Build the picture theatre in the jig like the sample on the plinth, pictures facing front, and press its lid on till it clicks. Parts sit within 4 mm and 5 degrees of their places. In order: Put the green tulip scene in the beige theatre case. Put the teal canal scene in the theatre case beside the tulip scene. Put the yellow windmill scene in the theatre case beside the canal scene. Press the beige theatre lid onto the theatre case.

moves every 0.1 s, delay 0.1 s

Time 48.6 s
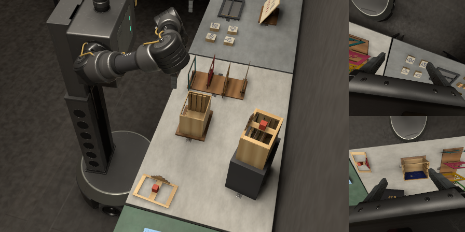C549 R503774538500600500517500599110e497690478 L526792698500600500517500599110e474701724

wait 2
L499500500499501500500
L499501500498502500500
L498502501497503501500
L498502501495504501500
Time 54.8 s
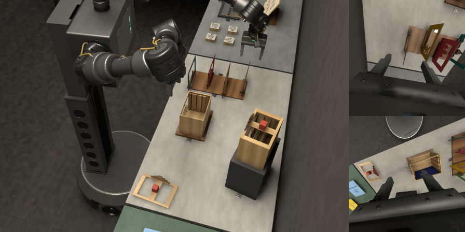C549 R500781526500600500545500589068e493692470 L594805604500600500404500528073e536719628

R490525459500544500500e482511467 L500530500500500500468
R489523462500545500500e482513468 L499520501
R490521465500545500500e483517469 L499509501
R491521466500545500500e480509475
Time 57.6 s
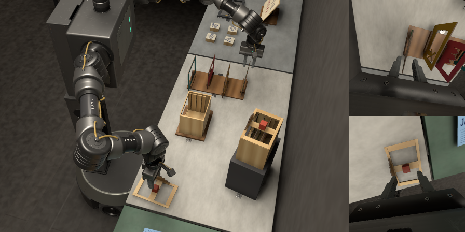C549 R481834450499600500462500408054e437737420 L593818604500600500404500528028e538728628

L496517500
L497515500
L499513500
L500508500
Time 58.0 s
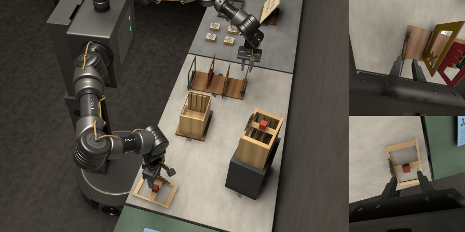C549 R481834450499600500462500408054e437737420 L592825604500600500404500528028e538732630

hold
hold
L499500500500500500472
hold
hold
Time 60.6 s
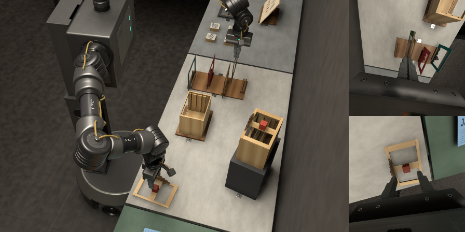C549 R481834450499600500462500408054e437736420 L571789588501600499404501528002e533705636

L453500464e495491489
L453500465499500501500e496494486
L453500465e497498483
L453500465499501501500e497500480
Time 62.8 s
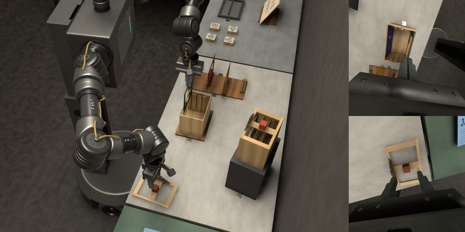C549 R481834450499600500462500408054e437737420 L517793546499600496404500529002e526704607

L500505502
L501506503
L500506501
L500505500501500499500
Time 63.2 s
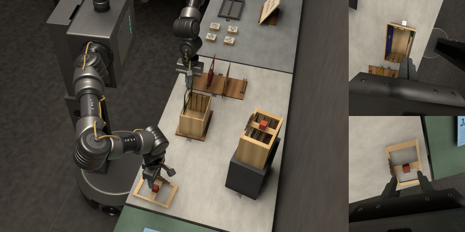C549 R481834450499600500462500408054e437737420 L517795547499600496404500529002e526706607

L499505498502500499500
L499504497503500499500
L499504497503500499500
L500502498502500499500
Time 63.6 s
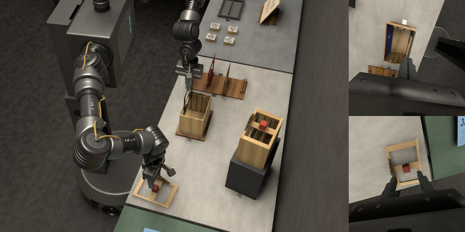C549 R481834450499600500462500408054e437737420 L517797546500600498404500529002e526707604

hold
hold
L500500501
hold
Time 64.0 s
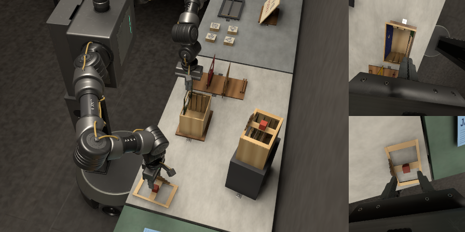C549 R481834450499600500462500408054e437737420 L517798545501600500404501529002e525707602

L500503500
L500512500
L500522500
L500533500
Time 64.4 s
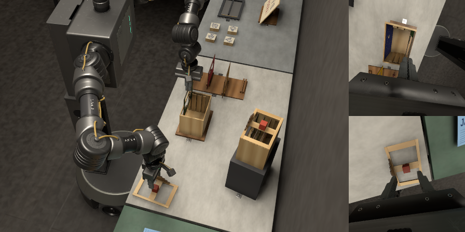C549 R481834450499600500462500408054e437737420 L517800545501600500404501529002e525708602

L500539500
L500541500
L500537500
L499529500
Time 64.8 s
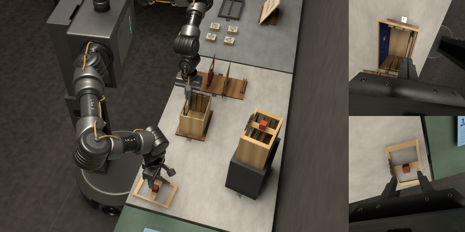C549 R481834450499600500462500408054e437737420 L517815545500600500404500529002e527719600

L500521501
L500516501
L500512500
L500507500
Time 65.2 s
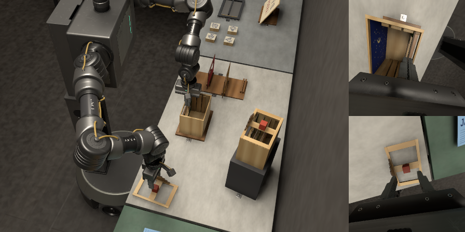C549 R481834450499600500462500408054e437737420 L517825545501600500404501529002e528726598

hold
hold
L500500500500500500510
L500500501500500500507
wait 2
L500500500
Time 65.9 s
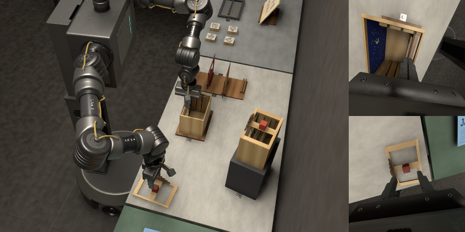C549 R481834450499600500462500408054e437737420 L517827545501600500404500529002e528728598

hold
L499499500
L499491500
L500478500
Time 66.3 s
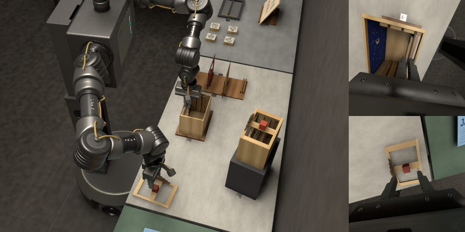C549 R481834450499600500462500408054e437737420 L517827545501600500404501529007e528728598

L501469509
L502465522
L504475539
L505489551e514485545
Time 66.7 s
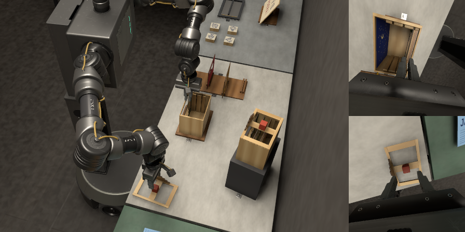C549 R481835449499600500462500408054e437737420 L517816549501600500404501529008e529720603

L506499558
L506501558500500501527
L505501558
L505501558
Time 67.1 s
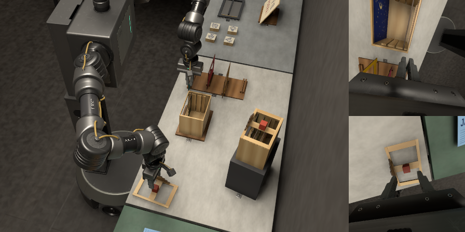C549 R481834450499600500462500408054e437737420 L519813571501600500404501529008e535715623

L506501559
L506501559
L506502557e495498555
L505502555
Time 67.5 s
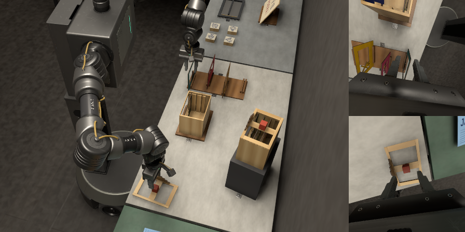C549 R481834450499600500462500408054e437737420 L522813595500600499404500529035e536716647

L504504544
L502508530
L501508516
L501504506
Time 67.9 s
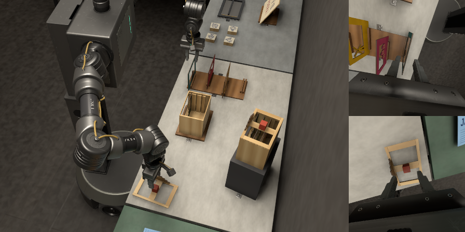C549 R481834450499600500462500408054e437737420 L523815613500600499404500529035e534717666

hold
hold
hold
L501507498500500500493
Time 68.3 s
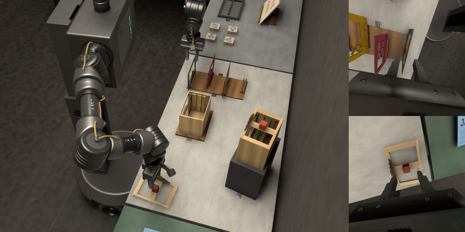C549 R481834450499600500462500408054e437737420 L524816615500600500404500529035e533718667

L503514496
L503518496
L502517498
L500515500
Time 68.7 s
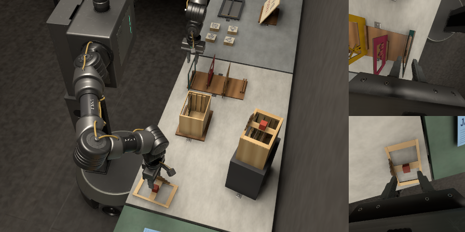C549 R481834450499600500462500408054e437737420 L524821614500600500404500529028e535722666

L499512500
L499507500
L500503500
hold
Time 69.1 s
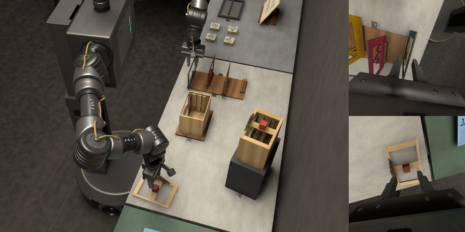C549 R481834450499600500462500408054e437737420 L524826614500600500404500529028e536726665

L500500500500500500473
hold
hold
hold
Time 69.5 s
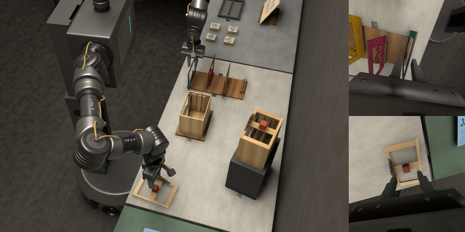C549 R481834450499600500462500408054e437737420 L524826614500600500404500529016e536726665

hold
hold
hold
hold
L500492500
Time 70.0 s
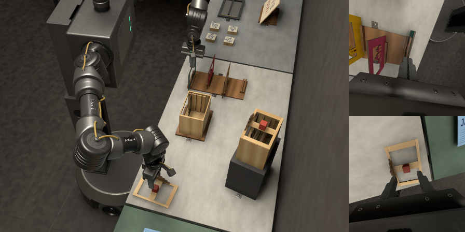C549 R481834450499600500462500408054e437737420 L525826614500600500404500529002e536726665

L500483500
L500472500e495474502
L499464500
L499454499
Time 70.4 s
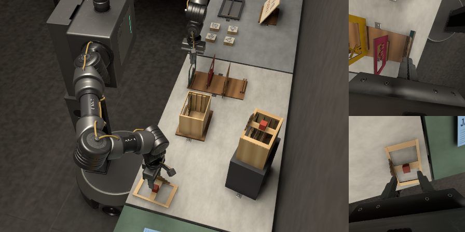C549 R481834450499600500462500408054e437737420 L525818614500600500404500529002e535721666

L500450497500499500500
L500450492500494500500
L499456485500487500500e488463490
L499466477501478500500e493471480
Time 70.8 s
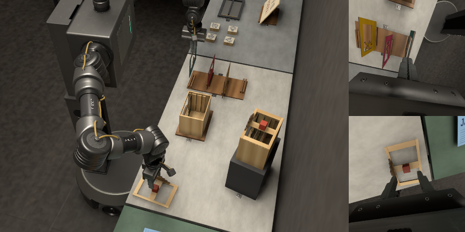C549 R481834450499600500462500408054e437737420 L524798611500600499403501523002e530706667

L500475471501471500500e497479472
L500485467501464500500
L499492465500458500500
L498498466500455500500
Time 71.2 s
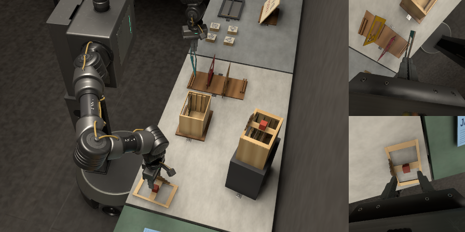C549 R481834450499600500462500408054e437737420 L524789599500600501402501480002e528696657

L499499467500454499500
L499500469500453499500e502501468
L499500470500453499500e501501470
L499500471500454499500e501503471
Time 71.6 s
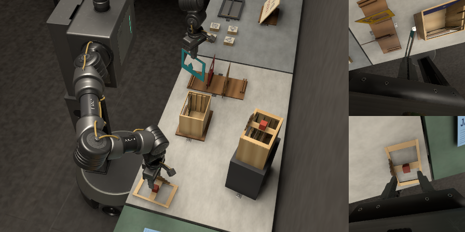C549 R481834450499600500462500408054e437737420 L524789586500600502435502424002e530696643

L499500472500454499500e501505472
L499501472500453498500e499504471
L499500472500454498500e494496470
L499500471500454499500e493496470
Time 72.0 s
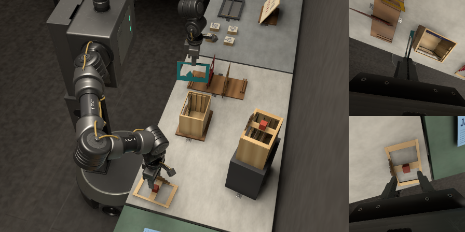C549 R481834450499600500462500408054e437736420 L523789574501600503494503400002e530698631

L499499470500453499500e494501471
L499500468500453498500e496507470
L499501467500454498500e491501467
L499503465500456498500e489501465
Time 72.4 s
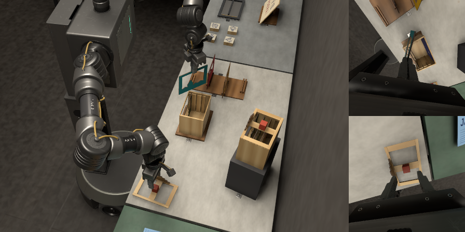C549 R481834450499600500462500408054e437737420 L523789561501600503557502418002e527698619

L499504464500459498500e490507465
L499505468500465499500e493512470
L499505474499473499500
L500505482499483499500
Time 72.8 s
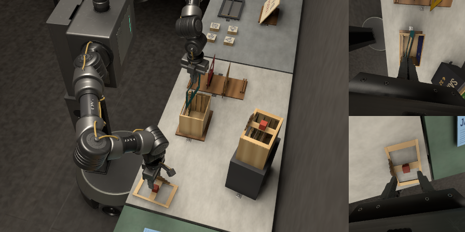C549 R481834450500600500462500408054e437737420 L522790548501600504591501459002e523700605

L500504489500490499500
L500504495500495500500
L499504498
hold
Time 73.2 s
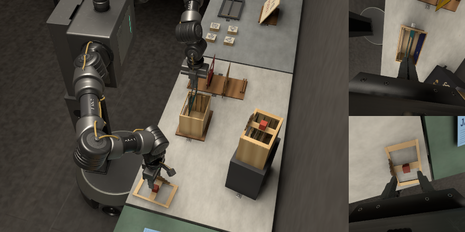C549 R481834450499600500462500408054e437737420 L522792543501600504596501472002e522703599

hold
hold
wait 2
L500500501
L502501503
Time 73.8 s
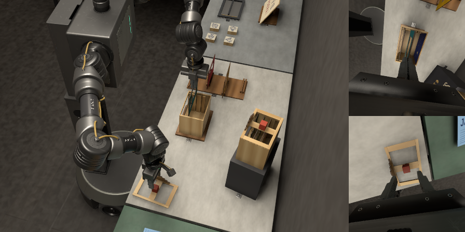C549 R481834450499600500462500408054e437737420 L522793543501600504596501471002e522704599

L502502504
L501503502
L500504500
L499504498
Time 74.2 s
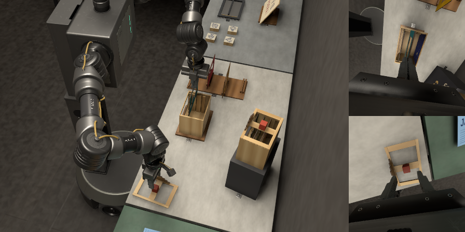C549 R481834450499600500462500408054e437737420 L523794544501600504596501471002e523704600

L499505498
L500506500
L500506501499500500500
L501505503498500501500
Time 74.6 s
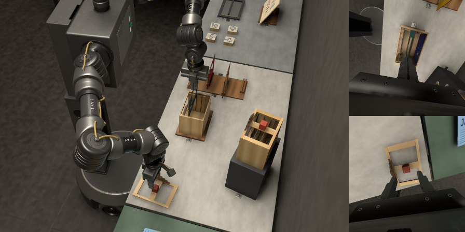C549 R481834450499600500462500408054e437737420 L523796544501600504596501471002e523706599

L501504503497500501500
L501504503497500501500
L500503502
hold
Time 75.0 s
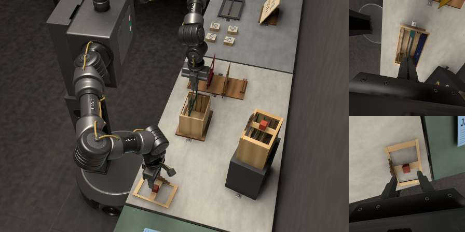C549 R481834450499600500462500408054e437737420 L523798545499600500596501471002e525708602

hold
hold
L500512501
L500525501
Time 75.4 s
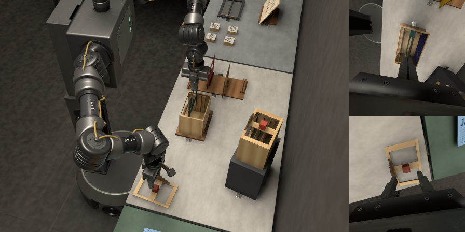C549 R481834450499600500462500408054e437737420 L523798545499600500596501471002e525708603

L500539501
L500545500
L500545500e503529492
L500541500
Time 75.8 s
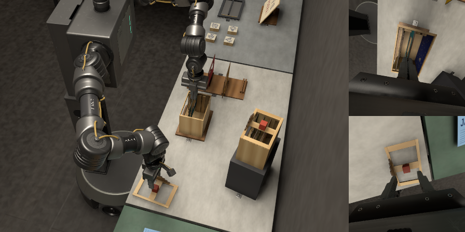C549 R481834450499600500462500408054e437737420 L523815545499600501596501471002e528718601

L500530500
L500521500
L500510501
hold
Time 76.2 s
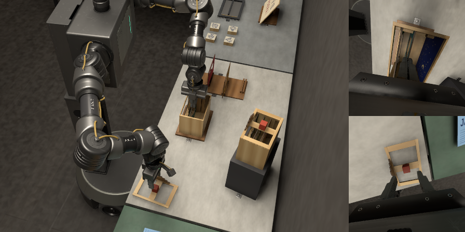C549 R481834450499600500462500408054e437737420 L523826545499600500596501471002e528727599

L500500500
hold
hold
L500499500500500500510
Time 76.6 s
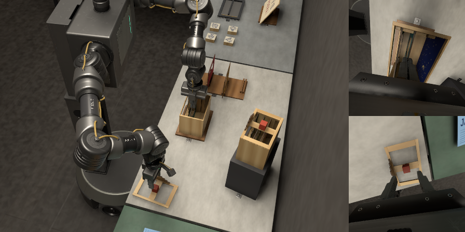C549 R481834450499600500462500408054e437737420 L523827545499600500596501471002e528728598

L500499501500500500508
hold
L500500500
L500494500
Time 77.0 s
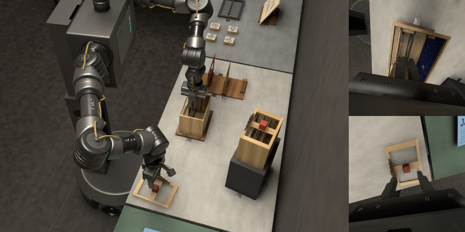C549 R481834450499600500462500408054e437737420 L523826545499600500596501471010e528728599

L500484500
L503473504
L507465511
L516470521
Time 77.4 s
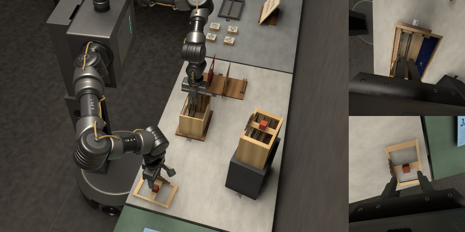C549 R481834450499600500462500408054e437737420 L524819546500600500596501471010e528724600

L526484533e510483533
L532497540
L534501542
L534501542500500500525
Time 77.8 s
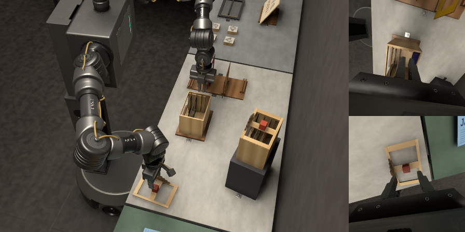C549 R481834450499600500462500408054e437737420 L534813559499600500596501471010e532717612

L533501542
L533501542
L532501541e504497534
L533501542e502496532
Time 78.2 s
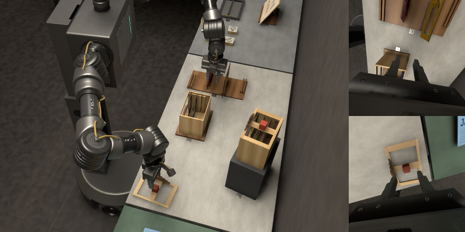C549 R481834450499600500462500408054e437737420 L548813576499600500596501471035e536717628

L534500542
L532501541
L531501540500500499500
L526504533
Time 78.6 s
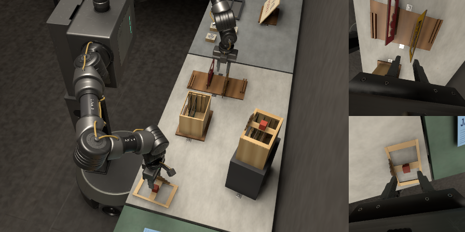C549 R481834450499600500462500408054e437737420 L562814593499600500596501471035e537716641

L518507522
L509508512
L504504505
hold
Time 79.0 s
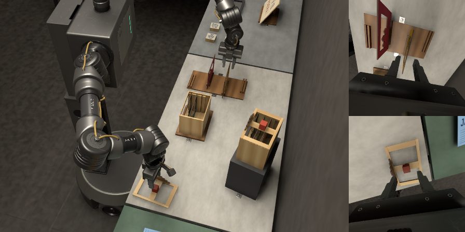C549 R481834450499600500462500408054e437737420 L568816601500600500596500471035e537718647

hold
hold
L501507500500500500481
L501514499
L501518499
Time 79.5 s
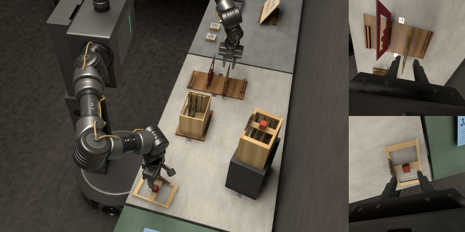C549 R481834450499600500462500408054e437737420 L569817602500600500596500471035e537719647

L502518500
L501516501e502509495
L500513501
hold
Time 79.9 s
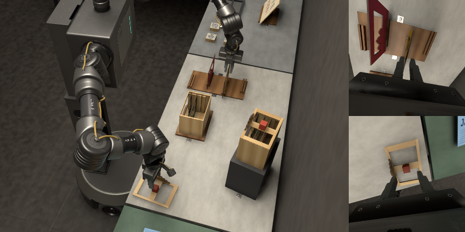C549 R481834450499600500462500408054e437737420 L569824601500600500596500471016e538724645

L499503500
hold
L500500500500500500485
hold
hold
